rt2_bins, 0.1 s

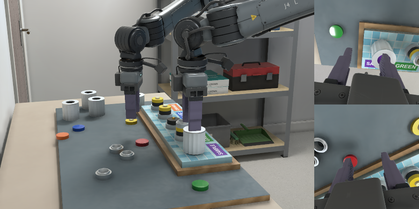R 255 -71 97, -1 -1 -100, -34 -94 1, 54. L 162 187 143, 0 0 -100, -9 -100 0, 54. Base. Camera 467 1106 474, -23 -93 -29, -97 24 -1

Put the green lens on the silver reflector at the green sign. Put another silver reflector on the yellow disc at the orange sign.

0 137 140 123 128 128 122 109 129 146 121 129 129 129 110 128 128 128
